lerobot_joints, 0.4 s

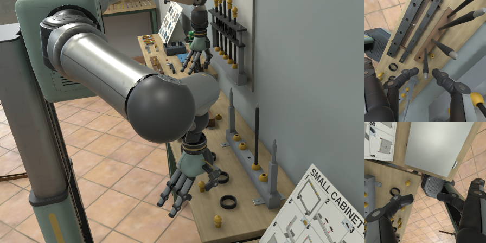R joints 81 69 -107 136 -73 -21 -48, 315 -295 999, 0 0 -100, -93 -37 0, 44, tips 0 -32 129, 23 96 135, 0 30 131, -23 102 129. L joints 101 62 -118 80 -72 8 -42, 532 498 1054, 0 0 -100, 87 50 0, 27, tips 0 23 145, 23 -103 129, 0 -22 147, -23 -100 132. Torso joints 910. Base. Camera 178 -1009 1618, 14 87 -48, 98 -20 -8
{"right_j1.pos": 80.8, "right_j2.pos": 69.1, "right_j3.pos": -107.4, "right_j4.pos": 135.6, "right_j5.pos": -73.3, "right_j6.pos": -20.6, "right_j7.pos": -47.9, "right_grip.pos": 35, "right_thumb_x.pos": 0.0, "right_thumb_y.pos": -31.8, "right_thumb_z.pos": 129.0, "right_index_x.pos": 23.0, "right_index_y.pos": 96.3, "right_index_z.pos": 134.6, "right_middle_x.pos": 0.0, "right_middle_y.pos": 29.5, "right_middle_z.pos": 130.9, "right_ring_x.pos": -23.0, "right_ring_y.pos": 102.2, "right_ring_z.pos": 129.3, "left_j1.pos": 100.8, "left_j2.pos": 61.6, "left_j3.pos": -118.4, "left_j4.pos": 79.6, "left_j5.pos": -72.4, "left_j6.pos": 8.4, "left_j7.pos": -42.0, "left_grip.pos": 21, "left_thumb_x.pos": 0.0, "left_thumb_y.pos": 23.3, "left_thumb_z.pos": 145.0, "left_index_x.pos": 23.0, "left_index_y.pos": -102.6, "left_index_z.pos": 129.1, "left_middle_x.pos": 0.0, "left_middle_y.pos": -21.5, "left_middle_z.pos": 146.6, "left_ring_x.pos": -23.0, "left_ring_y.pos": -99.8, "left_ring_z.pos": 131.7, "t1.pos": 909.9, "forward.pos": 0.0, "left.pos": 0.0, "turn_left.pos": 0.0}

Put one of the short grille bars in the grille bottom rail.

{"right_j1.pos": 80.8, "right_j2.pos": 69.2, "right_j3.pos": -107.5, "right_j4.pos": 135.7, "right_j5.pos": -73.3, "right_j6.pos": -20.7, "right_j7.pos": -47.9, "right_grip.pos": 35, "right_thumb_x.pos": 0.0, "right_thumb_y.pos": -32.0, "right_thumb_z.pos": 129.5, "right_index_x.pos": 23.0, "right_index_y.pos": 100.3, "right_index_z.pos": 130.7, "right_middle_x.pos": 0.0, "right_middle_y.pos": 30.1, "right_middle_z.pos": 130.7, "right_ring_x.pos": -23.0, "right_ring_y.pos": 101.8, "right_ring_z.pos": 129.9, "left_j1.pos": 93.8, "left_j2.pos": 59.0, "left_j3.pos": -121.4, "left_j4.pos": 76.1, "left_j5.pos": -62.8, "left_j6.pos": 8.3, "left_j7.pos": -41.5, "left_grip.pos": 22, "left_thumb_x.pos": 0.0, "left_thumb_y.pos": 23.6, "left_thumb_z.pos": 145.3, "left_index_x.pos": 23.0, "left_index_y.pos": -103.0, "left_index_z.pos": 129.4, "left_middle_x.pos": 0.0, "left_middle_y.pos": -21.9, "left_middle_z.pos": 146.7, "left_ring_x.pos": -23.0, "left_ring_y.pos": -103.9, "left_ring_z.pos": 127.6, "t1.pos": 910.0, "forward.pos": 0.1, "left.pos": -0.1, "turn_left.pos": 0.0}
